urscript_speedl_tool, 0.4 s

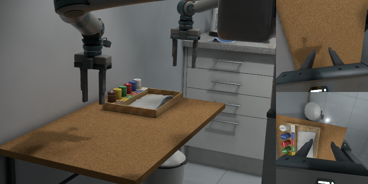R 220 421 2095, 0 100 0, 91 0 -42, 80. L -155 458 1608, 0 100 0, 91 0 -42, 58. Base. Camera 1365, 0 26 97, 100 -1 0

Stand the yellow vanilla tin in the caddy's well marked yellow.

speedl(in_tool([0.087, 0.112, -0.015, 0.00, 0.00, 0.00]), a=5) # right
rq_move(96) # right
speedl(in_tool([0.001, 0.000, 0.000, 0.00, 0.00, 0.00]), a=5) # left
rq_move(140) # left
set_base([0.000, 0.000, 0.000])
